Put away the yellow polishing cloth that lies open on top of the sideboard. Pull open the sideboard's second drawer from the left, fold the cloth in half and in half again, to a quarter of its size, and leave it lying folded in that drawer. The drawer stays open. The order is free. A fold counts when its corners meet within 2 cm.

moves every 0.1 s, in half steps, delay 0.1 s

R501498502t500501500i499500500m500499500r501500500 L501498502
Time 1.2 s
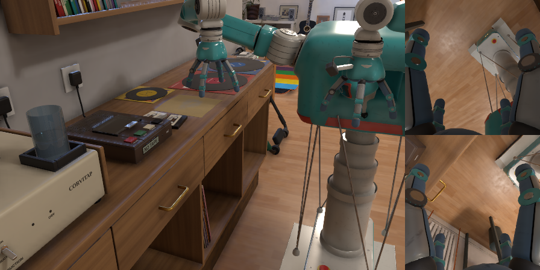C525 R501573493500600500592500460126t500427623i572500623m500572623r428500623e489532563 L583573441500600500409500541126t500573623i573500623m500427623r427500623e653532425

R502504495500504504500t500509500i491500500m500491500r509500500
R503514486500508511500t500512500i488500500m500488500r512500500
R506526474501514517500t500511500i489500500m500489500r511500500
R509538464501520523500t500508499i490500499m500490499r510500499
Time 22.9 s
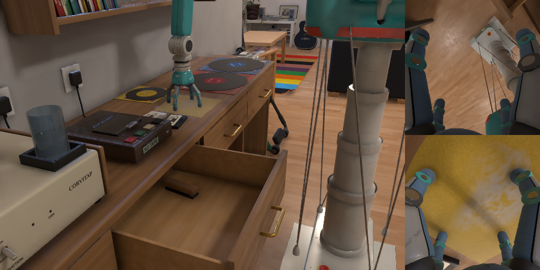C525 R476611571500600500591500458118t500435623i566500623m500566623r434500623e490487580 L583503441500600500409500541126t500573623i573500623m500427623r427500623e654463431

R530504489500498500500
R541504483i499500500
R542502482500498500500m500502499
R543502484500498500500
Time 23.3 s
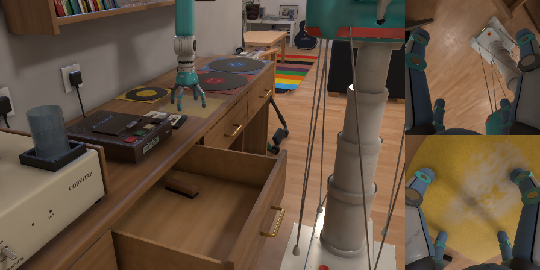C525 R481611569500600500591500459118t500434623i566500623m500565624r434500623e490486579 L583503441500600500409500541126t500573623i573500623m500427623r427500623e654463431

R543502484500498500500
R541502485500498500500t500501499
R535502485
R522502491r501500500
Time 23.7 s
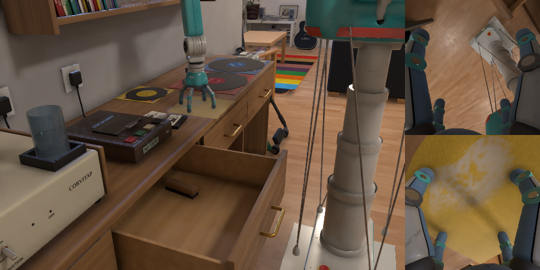C525 R490611565500600500592500460119t500433623i565500623m500566623r434500623e490486581 L583503441500600500409500541126t500573623i573500623m500427623r427500623e654463431

hold
Rt500500501
hold
R503502501
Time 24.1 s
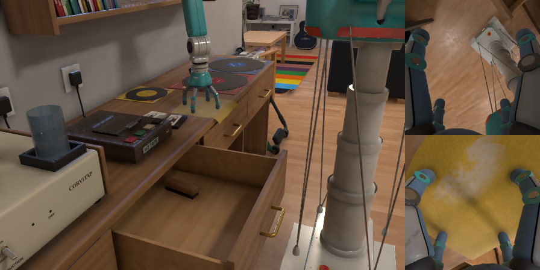C525 R493611564500600500592500461119t500434622i566500623m500566623r434500623e490487581 L583503441500600500409500541126t500573623i573500623m500427623r427500623e654463431

hold
Rr501500500
hold
hold
Rm500500501
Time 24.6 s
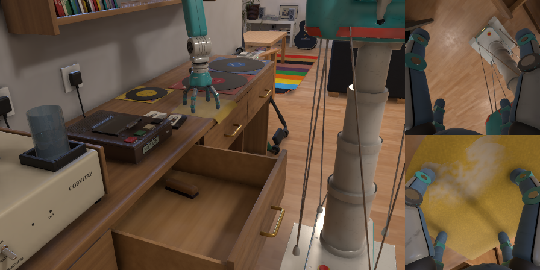C525 R493611564500600500592500461119t500434623i566500623m500566623r434500623e490487581 L583503441500600500409500541126t500573623i573500623m500427623r427500623e654463431

R501498502500500500500
R510484498502500504500r501500501
R523470493504500509500
R539464490507500517500m500499500
R551464487511500526500r499500500
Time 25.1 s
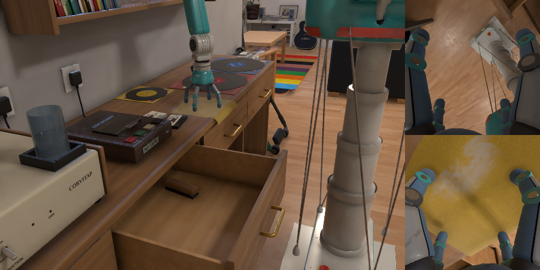C525 R495608563497600502592503461119t500434623i565500623m500566624r435500623e491485582 L583503441500600500409500541126t500573623i573500623m500427623r427500623e654463431

R562470482513500531500r499500500
R569476479514500533500
R563484480515500535500
R554490484515500535500
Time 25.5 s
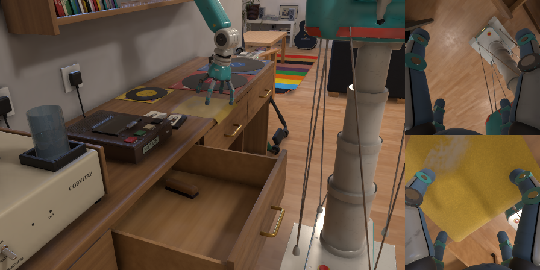C525 R507602560476597510589526462118t500434623i565500623m500565624r434500623e490490582 L583503441500600500409500541126t500573623i573500623m500427623r427500623e654463431

R542494487515500535500
R535498490517500536500
R530502489517500536500
R528504488515500535500
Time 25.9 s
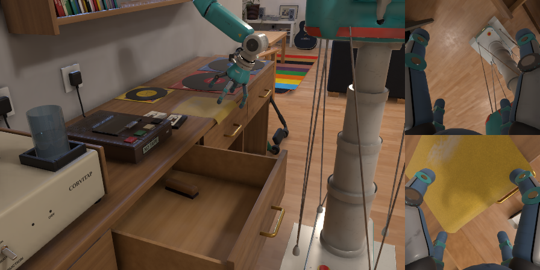C525 R517601557453586520579551466118t500434623i565500623m500565623r434500623e491513576 L583503441500600500409500541126t500573623i573500623m500427623r427500623e654463431

R522502491512500529500
R522504495511502521500e516556435
R518504497510502518500e500528383
R510504493509500520500e503514347
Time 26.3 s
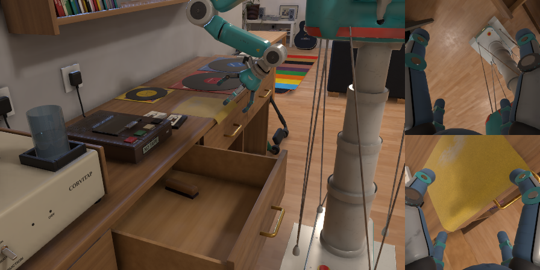C525 R522602555436572528566569472118t500434623i565500623m500565623r434500623e497531566 L583503441500600500409500541126t500573623i573500623m500427623r427500623e654463431

R508506492511500526500e526518335
R509510496513500531500e550528346
R507516497515500535500e566536379
R504522500517502534500e569540417
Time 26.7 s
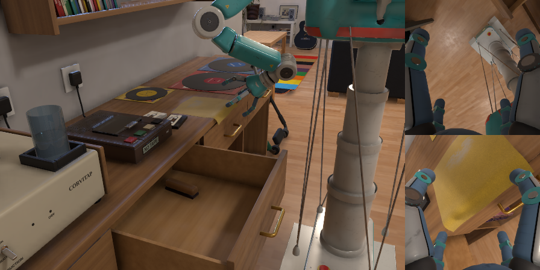C525 R524603554424557532552582478118t500434623i565500623m500565623r434500623e502536533 L583503441500600500409500541126t500573623i573500623m500427623r427500623e654463431

R501524502517502534500e567540443
R499524503514502533500e564540462
R497520503512502529500e555532475
R493514505510500524500e541526485
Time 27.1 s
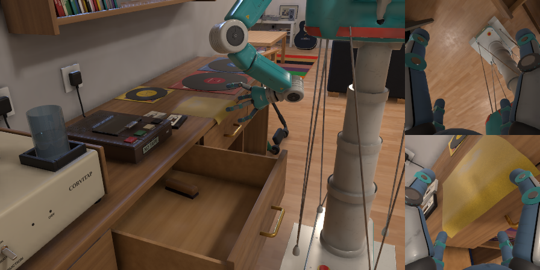C525 R523608554412531537528595487118t500434623i565500623m500565623r434500623e517544519 L583503441500600500409500541126t500573623i573500623m500427623r427500623e654463431

R484510509508500518500e524518496
R475510513507500512500
R473506514506500508500
R473500514504500509500
